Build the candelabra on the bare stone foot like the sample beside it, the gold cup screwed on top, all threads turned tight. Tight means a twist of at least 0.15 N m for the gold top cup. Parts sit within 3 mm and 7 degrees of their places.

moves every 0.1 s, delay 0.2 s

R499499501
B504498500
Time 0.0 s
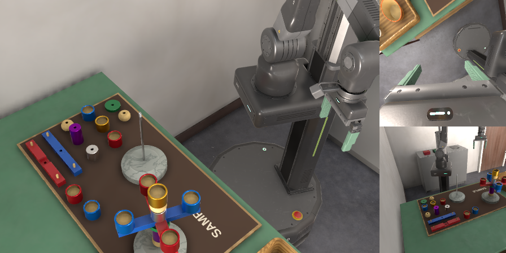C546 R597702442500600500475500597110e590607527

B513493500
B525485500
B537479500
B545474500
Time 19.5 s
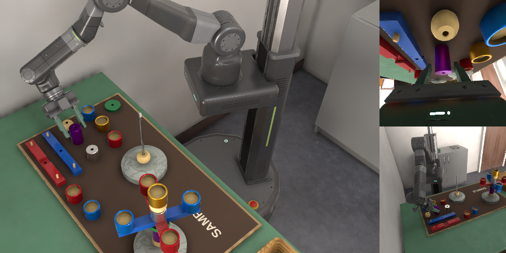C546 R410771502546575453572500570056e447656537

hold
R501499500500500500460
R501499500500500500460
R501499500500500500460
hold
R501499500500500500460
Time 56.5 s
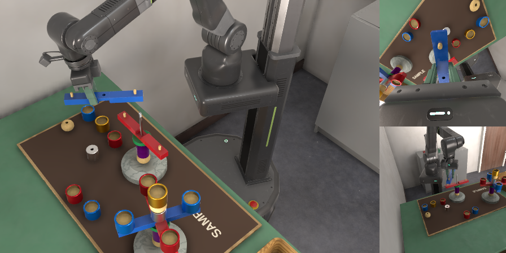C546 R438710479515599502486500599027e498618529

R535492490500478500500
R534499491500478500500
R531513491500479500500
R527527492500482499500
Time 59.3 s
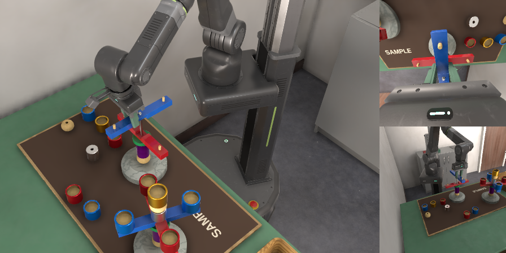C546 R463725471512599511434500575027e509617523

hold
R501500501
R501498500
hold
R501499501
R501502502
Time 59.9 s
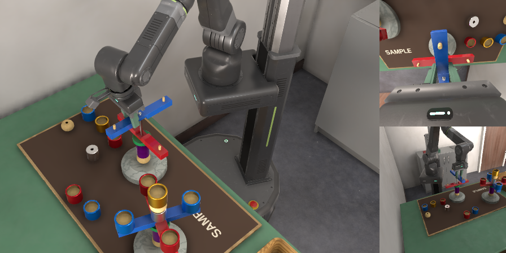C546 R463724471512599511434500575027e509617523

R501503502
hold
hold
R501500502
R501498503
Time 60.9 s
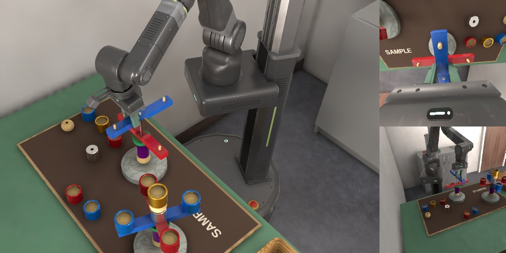C546 R464725471512599510434500576027e509617523

R500503501
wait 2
R500501501
R499498500
hold
R500499501
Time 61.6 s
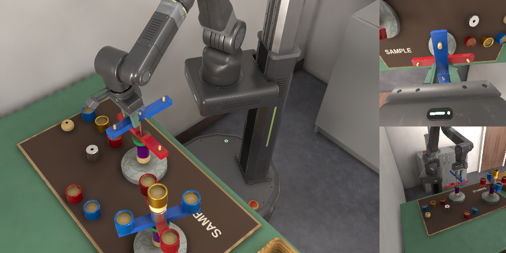C546 R464725471512599511434500575027e509617523

R501502501
R501503501
R501503501
hold
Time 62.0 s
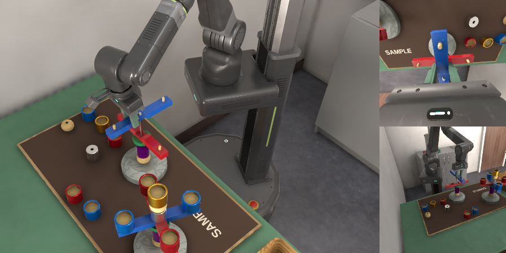C546 R463725471512599511434500575027e509617523

hold
R501501501
R501498501
hold
R501499501
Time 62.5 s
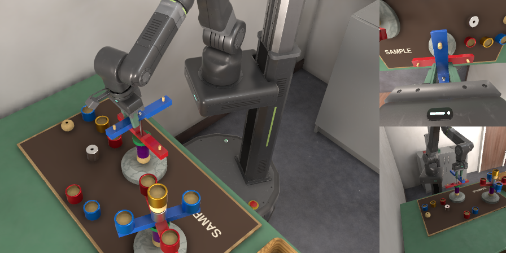C546 R463725471512599511434500575027e509617523

R501502501
R501503502
R501503502
hold
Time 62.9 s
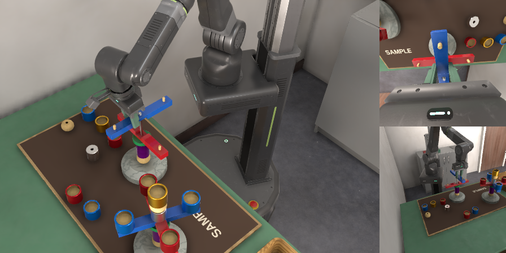C546 R463725471512599511434500575027e509617523

hold
R500501502
R500498503
hold
R500499502
R501502501
R501503501
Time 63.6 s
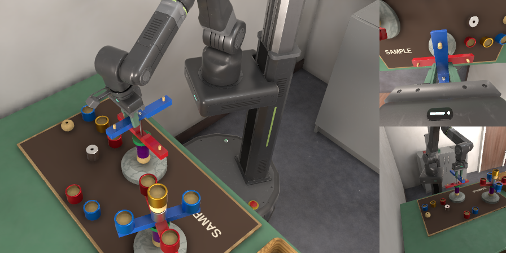C546 R463724471512599511434500575027e509617523

R501503501
hold
hold
R501501501
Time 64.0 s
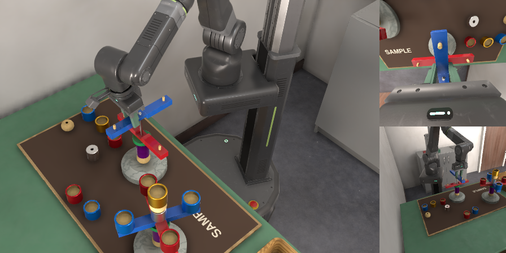C546 R463725471512599511434500575027e509617523

R501499500
hold
hold
R500498502
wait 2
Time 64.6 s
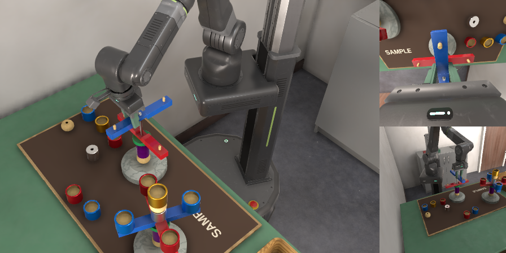C546 R464725471512599511434500575027e509617523

hold
R501500501
hold
R501502501
R500503502
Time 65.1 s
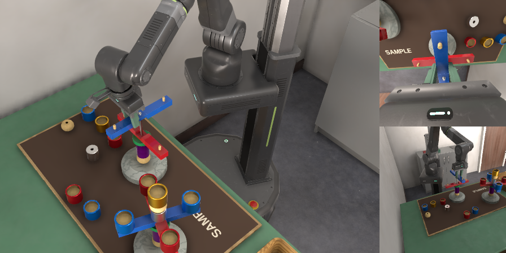C546 R464725471512599511434500575027e509617523

hold
hold
hold
R501510501
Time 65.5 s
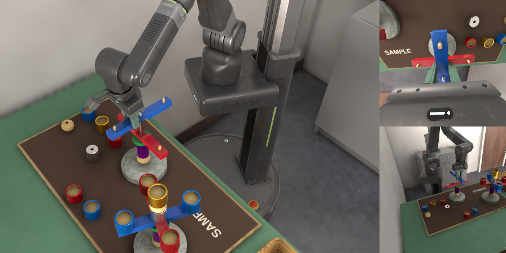C546 R463726471512599511434500575027e509617523

R501521501
R500526501
R500525501
R501521501
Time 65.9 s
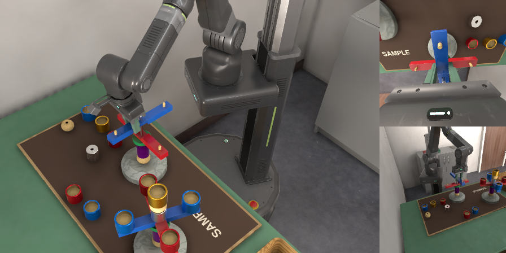C546 R464732471512599511434500575027e508618520

R501515501
R501508501
hold
hold
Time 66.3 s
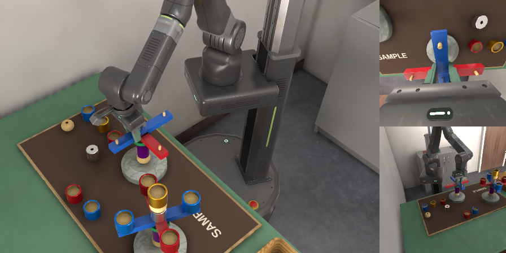C546 R464741471512599511434500575027e505622516

hold
R500500501
R501502501
R501503501
R501504501500501500500
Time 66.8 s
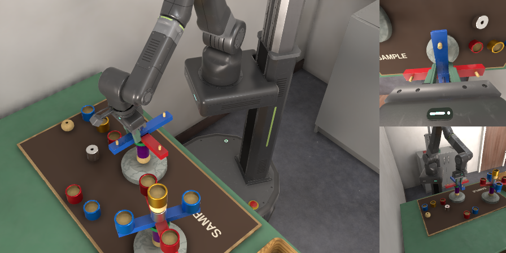C546 R463741471512599511434500575027e505622515

R501504501
R501504501
R501503501
hold
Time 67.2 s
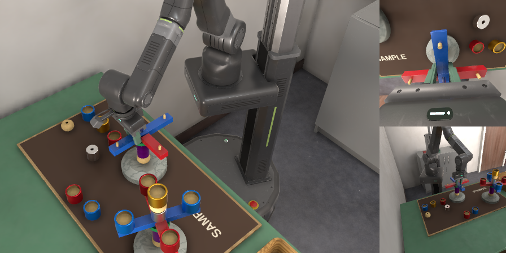C546 R464743471512599511435499576027e504623515

hold
R501499501
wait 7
R501499501500500500513
hold
hold
hold
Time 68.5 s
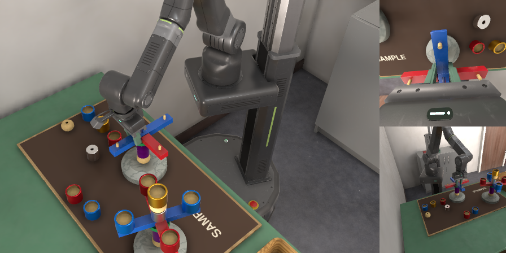C546 R464744471512599511435500576027e504623514

hold
hold
hold
hold
R499484502499499500500
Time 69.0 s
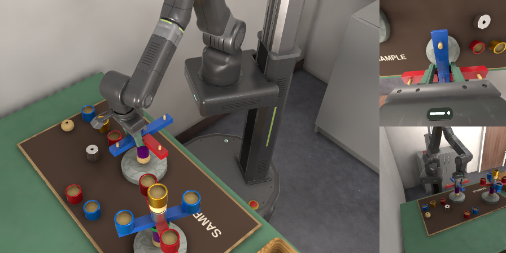C546 R464744471512599511435500576040e504623514

R494468503499498500517
R481464508498492502500
R468472513497486503500
R458492517497482503500
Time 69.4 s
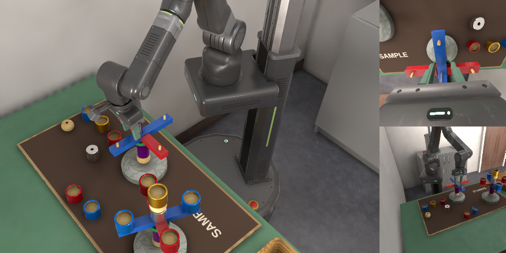C546 R461735472511599510433500574042e506620518

R453512518496479503500
R452524517496479503500
R455529516496481503500
R463537514496484503500
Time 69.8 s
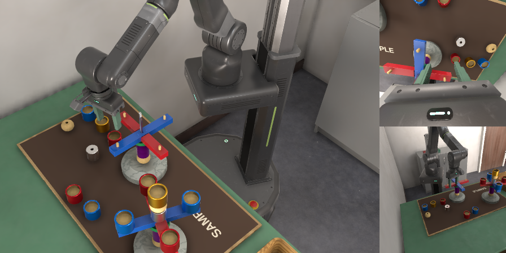C546 R442734479504600506414501552057e500620522

R470543512496486502500
R479549508497490501500
R488550505498495501500
R496542503499498501500
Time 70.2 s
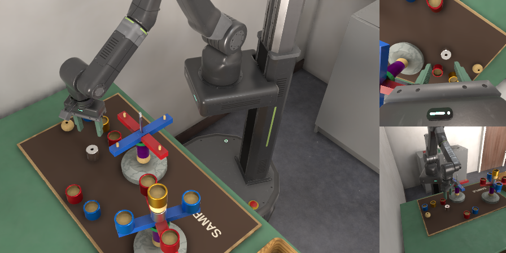C546 R427752484501600501405501530057e486628519

R500531502
R501516501
hold
R501499501
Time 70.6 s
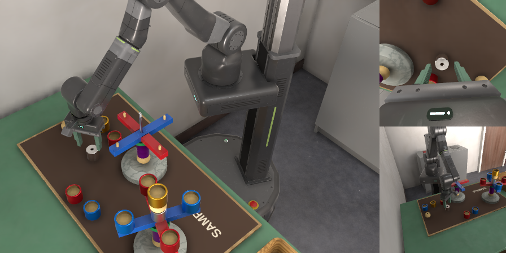C546 R424769485501600500404501527057e478638513

hold
R501501501
R502508502
R504517504
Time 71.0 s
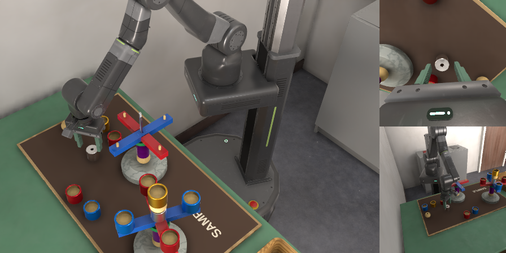C546 R424769485500600500404500527057e477639512

R503522503
R501520502
R500512501
hold
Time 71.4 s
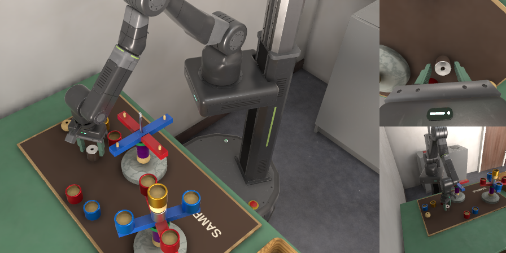C546 R425777486500600500404500527057e475642510

hold
R501498501500500500460
R501499501500500500460
R500499500500500501460
hold
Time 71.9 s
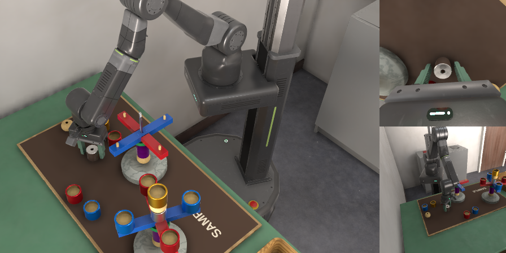C546 R425779486500600500404500527057e474644509

R501499501500500500460
R501499502500500500490
R500499501500500500490
R500499501500500500490
